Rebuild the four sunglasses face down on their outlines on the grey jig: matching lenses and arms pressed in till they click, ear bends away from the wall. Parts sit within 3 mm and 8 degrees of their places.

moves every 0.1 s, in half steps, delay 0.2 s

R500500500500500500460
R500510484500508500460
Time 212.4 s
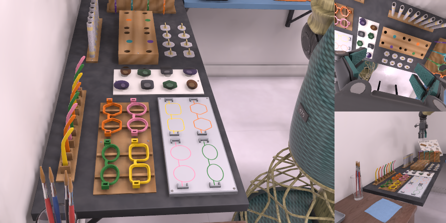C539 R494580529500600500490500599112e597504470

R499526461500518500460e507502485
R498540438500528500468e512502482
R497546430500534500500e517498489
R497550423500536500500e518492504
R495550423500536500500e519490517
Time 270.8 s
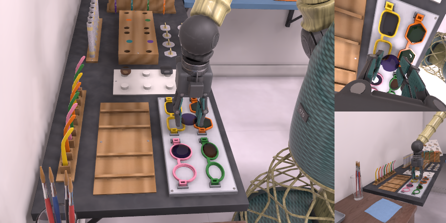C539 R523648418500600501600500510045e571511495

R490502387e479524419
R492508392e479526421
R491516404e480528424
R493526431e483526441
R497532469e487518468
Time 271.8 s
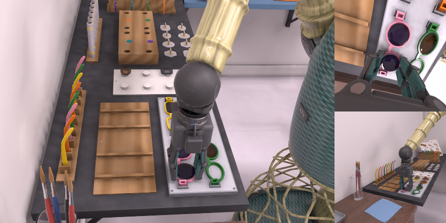C539 R521654385499600500600501510045e564520467

R500504502500500500508
hold
hold
hold
R498490508
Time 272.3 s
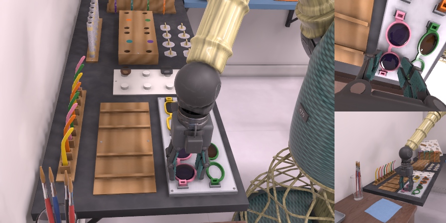C539 R521654385499600500600501510053e564520468

R496464518e508486530
R495456542e511480552
R493474576e509478568
R492494599500502498496e506482575
R491500605e507484577
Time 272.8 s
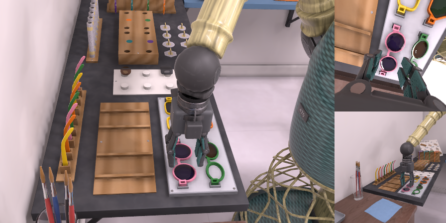C539 R519647397499600500600501509053e566516478

R491500605e507486577
R491500605e509488578
R489500606e514490577
R489502606502502500500e514492577
R491500603e514494575
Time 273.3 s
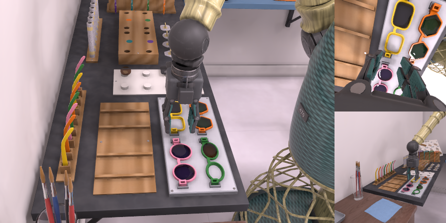C539 R516648426500600500600500509049e568513500

R491500603e518496576
R491500605e520500576
R489500604e520502576
R489500604502502500500e522502575
R491500605e525504573
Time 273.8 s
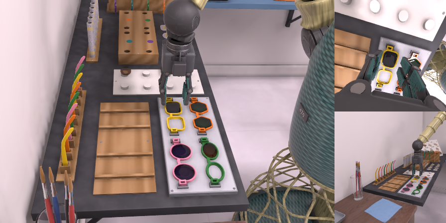C539 R514648452500600500600500508049e573512522

R491500605e527508574
R489500604e529510574
R489502604e529512572
R489500602502502500500e530512568
R491500588e528512558
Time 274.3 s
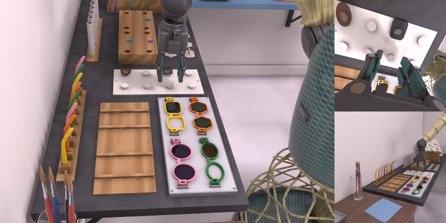C539 R511648480500600500600500507049e580515544

R494500564
R496498536
R497498514
hold
hold
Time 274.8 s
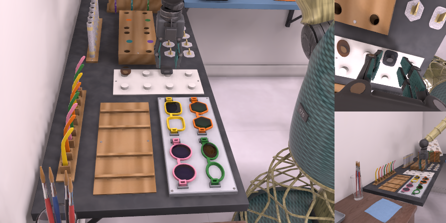C539 R509648495499600500600501507049e585517554

hold
R500498498
hold
R500498498
R500498498
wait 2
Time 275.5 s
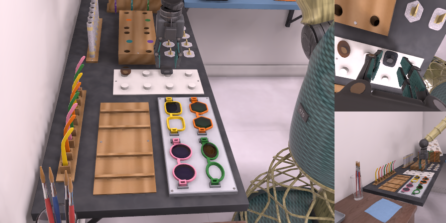C539 R509648495499600501600501507049e585517553

R500516500498500498500
R500530500
R500534502e478510499
R500526500e482508500
R500514498
hold
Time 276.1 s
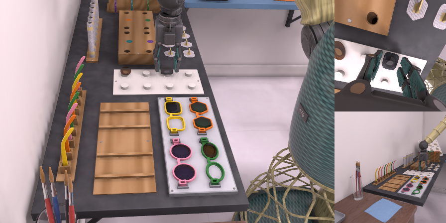C539 R509654495501600500600500507049e580519553

hold
R502498500
hold
hold
R500500500
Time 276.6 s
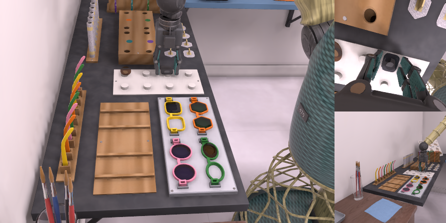C539 R509655495500600500600500507049e580519553

hold
hold
R500500500500500500487
hold
hold
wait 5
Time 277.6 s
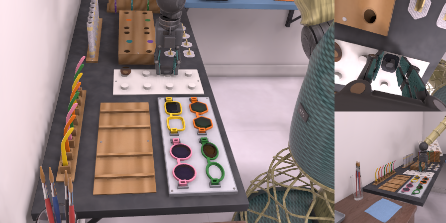C539 R509655495500600500600500507039e580519553

R500496498
R500472490
R501452476
R506458444e506484475
R509480414500498500500e483486449
R507496397e470486432
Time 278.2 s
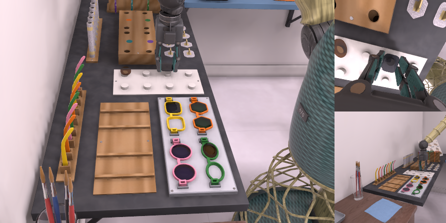C539 R510649491500600500600500506039e582516550

R509500395e469490427
R511500396498498500500e469490427
R509500395e471492428
R509500395e473496426
R509500395498498500500e475498427
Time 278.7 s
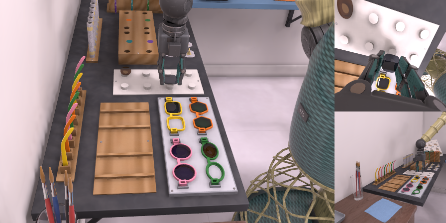C539 R512647464500600501600500508039e575513529

R511500396e475500427
R509502397e477502427
R508514410e476506431
R506524426498498502500e475510439
R503530458
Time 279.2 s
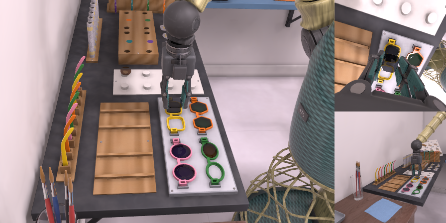C539 R515647436501600501600499509039e569513508

R501528488
R500518502
R500506502500500500500
hold
hold
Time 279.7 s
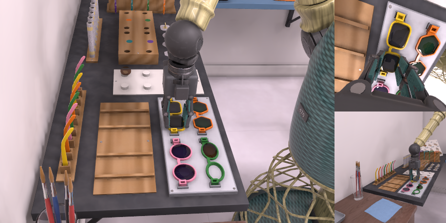C539 R516654429500600500600500510039e566514502

R500500500500500500510
R500500500500500500508
hold
hold
R497486503
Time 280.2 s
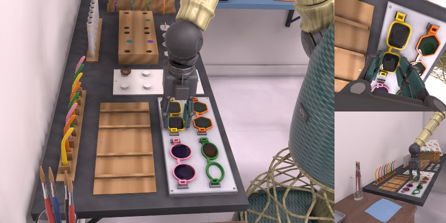C539 R516654429500600500600500510047e566514501

R493462511
R480458533e511496550
R461476563e496508565
R447498582500500498495e488514565
R446504586e488516563
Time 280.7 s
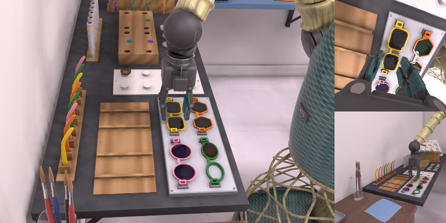C539 R511647436500600500600500510047e567514511

R448502585e491516559
R446502586e491518557
R444504586e492518556
R446504586502502500500e492520556
R446502584e493520552
